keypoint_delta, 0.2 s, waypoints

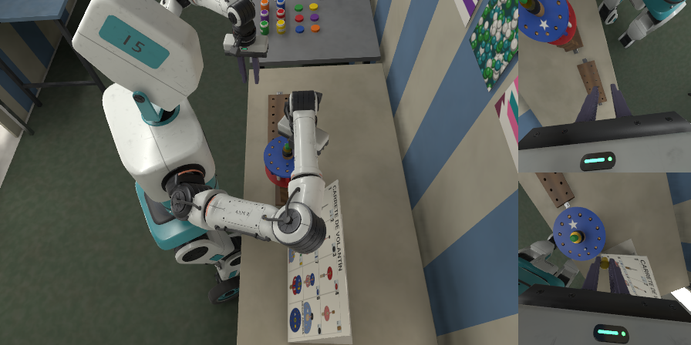R 50 927 551, 1 100 -1, 80 -1 -60, 20. L -104 911 875, 0 100 0, -99 0 16, 30. Base. Camera 1226, -7 87 49, 100 8 0

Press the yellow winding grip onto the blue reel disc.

R468522527506499495490500510 L500500500500500500500500500
